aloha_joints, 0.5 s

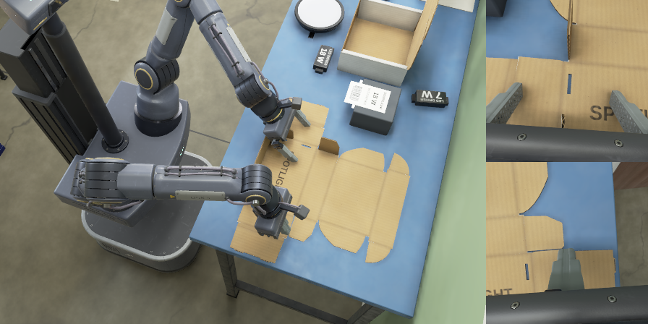R joints -10 31 8 67 -30 70 20, 603 -171 64, 34 0 -94, 0 -100 0, 0. L joints -14 22 12 101 -59 42 58, 554 106 18, 62 1 -78, 1 -100 0, 110. Torso joints 290. Base. Camera 676 -559 1197, -19 41 -89, 93 36 -3
[-0.245, 0.384, 0.218, 1.756, -1.024, 0.739, 1.010, 1.00, -0.168, 0.543, 0.148, 1.170, -0.527, 1.220, 0.351, 0.00, 0.290, 0.000, 0.000, 0.000]

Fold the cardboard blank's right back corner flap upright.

[-0.261, 0.399, 0.196, 1.783, -1.078, 0.722, 1.063, 1.00, -0.107, 0.626, 0.164, 1.175, -0.558, 1.121, 0.351, 0.00, 0.290, 0.000, 0.000, 0.000]
